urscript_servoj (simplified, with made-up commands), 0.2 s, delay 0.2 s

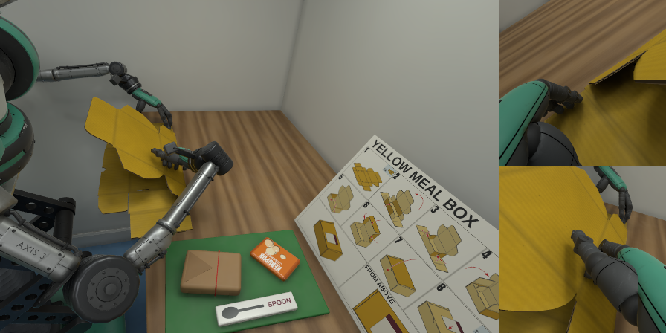R joints 51 25 -44 93 96 -85 -32, 415 9 839, -45 20 -87, 7 98 19, 0, tips 64 96 80, 23 81 104, 5 84 109, -13 78 106, -31 69 91. L joints -19 56 29 118 82 -61 -9, 425 353 817, -3 -25 -97, -95 32 -5, 96, tips 14 13 122, 21 -106 124, 5 -107 125, -12 -107 121, -28 -104 102. Torso joints 191. Base. Camera 319 -631 1350, 40 71 -58, 91 -40 13
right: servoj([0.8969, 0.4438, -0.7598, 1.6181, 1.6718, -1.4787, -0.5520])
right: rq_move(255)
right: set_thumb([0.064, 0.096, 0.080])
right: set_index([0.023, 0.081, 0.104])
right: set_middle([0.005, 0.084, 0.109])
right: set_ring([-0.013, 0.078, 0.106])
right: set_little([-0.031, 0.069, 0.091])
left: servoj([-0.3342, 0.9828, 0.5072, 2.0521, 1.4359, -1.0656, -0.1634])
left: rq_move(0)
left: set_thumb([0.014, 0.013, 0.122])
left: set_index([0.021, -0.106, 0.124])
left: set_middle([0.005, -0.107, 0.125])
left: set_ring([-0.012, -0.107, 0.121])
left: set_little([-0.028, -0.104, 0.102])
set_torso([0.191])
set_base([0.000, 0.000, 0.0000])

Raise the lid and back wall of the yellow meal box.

right: servoj([0.9290, 0.4318, -0.7623, 1.5958, 1.6644, -1.4945, -0.5532])
right: set_thumb([0.065, 0.096, 0.079])
right: set_index([0.023, 0.081, 0.105])
right: set_middle([0.005, 0.085, 0.112])
right: set_little([-0.031, 0.068, 0.091])
left: servoj([-0.3373, 0.9597, 0.4828, 2.0316, 1.4307, -1.0379, -0.1889])
left: rq_move(18)
left: set_thumb([0.012, 0.007, 0.122])
left: set_middle([0.001, -0.107, 0.126])
left: set_ring([-0.013, -0.107, 0.122])
set_torso([0.190])
set_base([0.000, 0.000, 0.0004])
